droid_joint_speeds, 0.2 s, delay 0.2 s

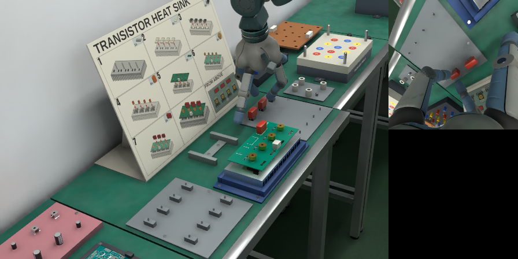R joints 33 -68 22 100 23 62 10, 537 60 55, 2 -21 -98, 99 11 0, 19, tips 0 -19 157, 124 0 138, 0 19 157, -124 0 138. Torso joints 488. Camera -91 1048 659, 56 -65 -51, -78 -62 -6

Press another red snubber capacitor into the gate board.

[0.01, 0.00, 0.06, 0.03, -0.06, -0.08, 0.04, 0.88, 0.000, 0.000, 0.000, 0.000, 0.000, 0.000, 0.000, 0.000, 0.000, 0.000, 0.000, 0.000, 0.000]
